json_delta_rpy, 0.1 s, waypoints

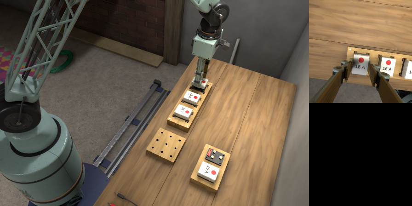R 604 -471 92, 0 0 -100, -100 -1 0, 49. Base. Camera -238 -691 886, 58 32 -75, 48 -88 0

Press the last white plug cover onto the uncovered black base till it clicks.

{"arm": {"position": {"x": 1.1, "y": -0.5, "z": -12.2}, "grip": 0.22}, "base": {"forward": 0.2, "left": 0.0, "turn_left": 0.0}}
